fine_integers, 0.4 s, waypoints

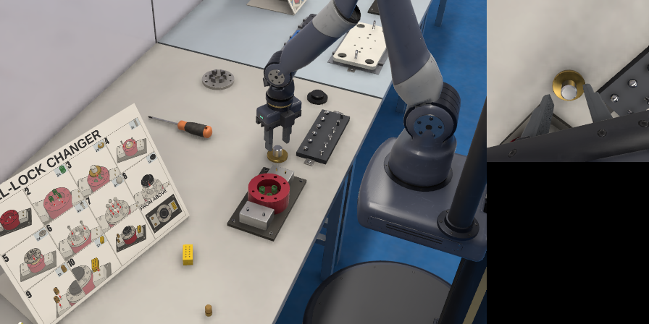R 418 25 50, 0 0 -100, -51 -86 0, 46. Base. Camera 5 1190 1069, 30 -69 -66, -91 -40 0
41813,2456,5048,-30274,8298,54,4563,0,0,0

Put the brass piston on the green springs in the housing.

41627,2370,2527,-30286,8315,40,4563,1,0,1
